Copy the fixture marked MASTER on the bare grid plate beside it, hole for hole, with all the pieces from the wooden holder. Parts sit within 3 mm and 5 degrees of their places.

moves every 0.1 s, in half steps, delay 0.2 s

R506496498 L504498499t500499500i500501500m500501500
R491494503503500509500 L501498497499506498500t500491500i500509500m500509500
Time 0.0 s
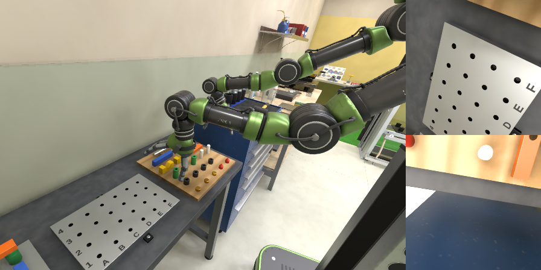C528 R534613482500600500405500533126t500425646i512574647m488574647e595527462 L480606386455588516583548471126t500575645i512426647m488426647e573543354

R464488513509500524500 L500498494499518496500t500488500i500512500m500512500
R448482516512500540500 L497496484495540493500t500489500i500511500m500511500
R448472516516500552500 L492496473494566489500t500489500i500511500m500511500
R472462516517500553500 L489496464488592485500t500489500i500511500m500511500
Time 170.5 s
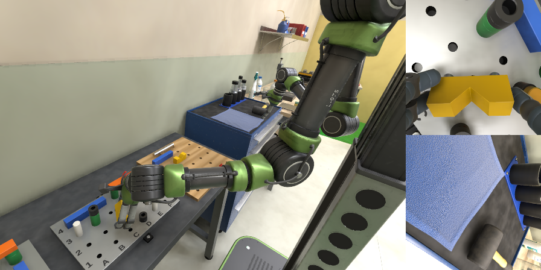C528 R597586523467567567471426560126t500425646i512574647m488574647e645565423 L454627351467594505465483592063t500540645i512461647m488457647e562567351

L500498494517474458500
L499498492516474460500
L502496493516474460500
L501498491514476463500
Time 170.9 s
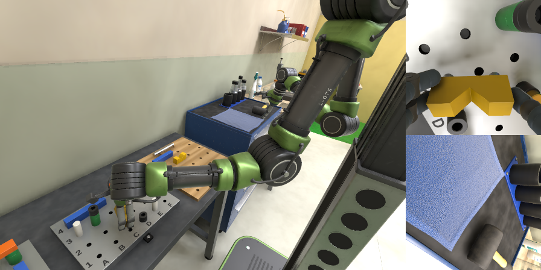C528 R597586523467567567471426560126t500425646i512574647m488574647e645565423 L454628350491599512447485583063t500540645i512461647m488457647e552565349

L502498493515478465500
L502498493513480470500
L502498495510484475500
L503496497507488483500
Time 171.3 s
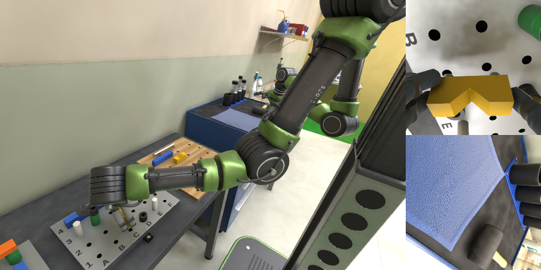C528 R597586523467567567471426560126t500425646i512574647m488574647e645565423 L454628349511597521432492573063t500540645i512461647m488457647e543562346

L502496499504494488500
L502496499
hold
hold
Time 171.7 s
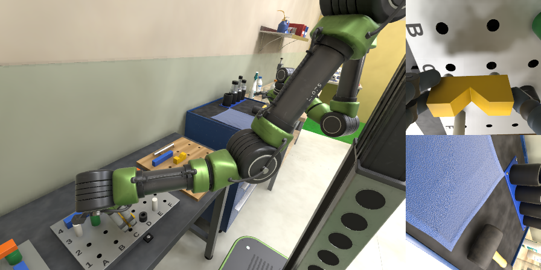C528 R596586523467567567471426560126t500425646i512574647m488574647e645565423 L454628349521594527426497567063t500540645i512461647m488458647e538560344

hold
hold
hold
L505494502
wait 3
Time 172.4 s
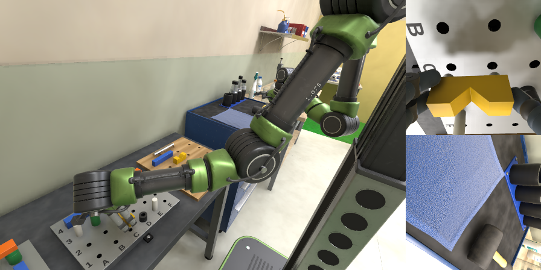C528 R597586523467567567471426560126t500425646i512574647m488574647e645565423 L454628349522594528426498567063t500540645i512461647m488458647e537560344

L503498501
L503502501
L503504501499498503500
L503506501
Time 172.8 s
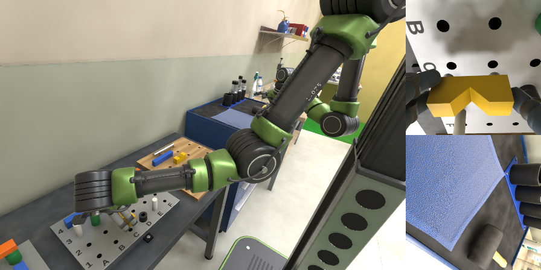C528 R597586523467567567471426560126t500425646i512574647m488574647e645565423 L455628349522594528426498567063t500540645i512461647m488458647e538560344

L503510501
L504512501
L503512501
L502508499
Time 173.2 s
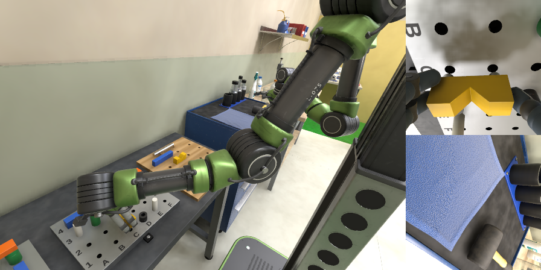C528 R597586523467567567471426560126t500425646i512574647m488574647e645565423 L455630349521594527425497567063t500540645i512461647m488458647e538561344

L502506499
L502504499
L502504499
L502504499
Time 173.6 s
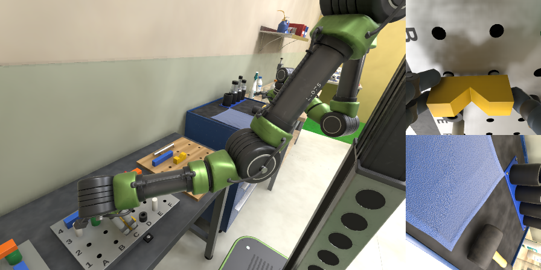C528 R596586523467567567471426560126t500425646i512574647m488574647e645565423 L455633349521594527425497567063t500540645i512461647m488458647e537560344

L502504499
L502504499
L502504499
L502504499
